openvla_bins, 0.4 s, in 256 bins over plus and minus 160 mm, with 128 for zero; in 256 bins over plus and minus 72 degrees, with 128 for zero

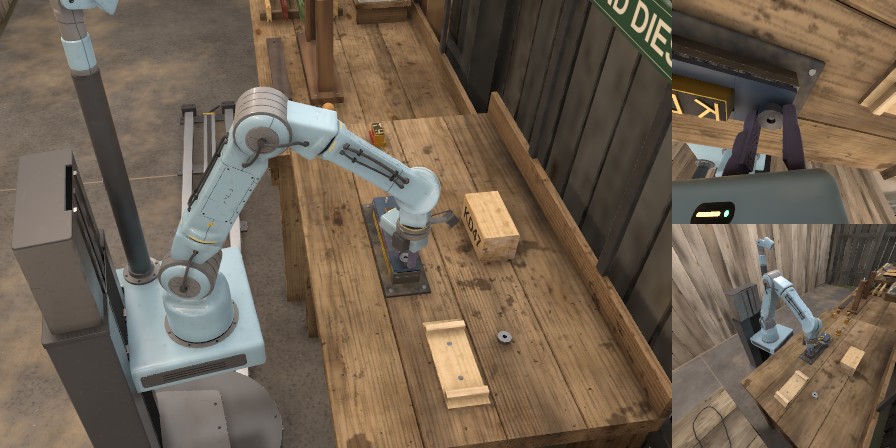R 155 77 1405, 0 73 68, 62 54 -57, 25. Base. Camera 1084, 0 -73 -68

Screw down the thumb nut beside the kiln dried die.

128 128 128 128 127 128 128 128 128 128
